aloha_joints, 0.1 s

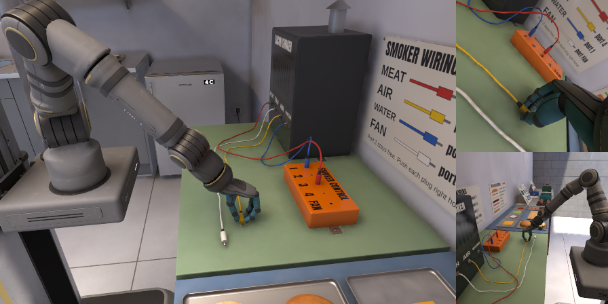R joints 71 31 43 119 13 7 -50, 461 -175 13, 0 0 -100, 100 0 0, 8, tips 13 27 105, 20 47 105, 5 46 105. Torso joints 539. Base. Camera 378 -700 456, 9 88 -46, 99 -11 -3
[1.247, 0.536, 0.754, 2.081, 0.227, 0.123, -0.881, 0.09, 0.013, 0.027, 0.105, 0.020, 0.047, 0.105, 0.005, 0.046, 0.105, 0.539, 0.000, 0.000, 0.000]

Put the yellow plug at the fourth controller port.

[1.262, 0.475, 0.777, 2.073, 0.245, 0.178, -0.860, 0.01, 0.014, 0.040, 0.101, 0.019, 0.042, 0.103, 0.004, 0.040, 0.103, 0.539, 0.000, 0.000, 0.000]
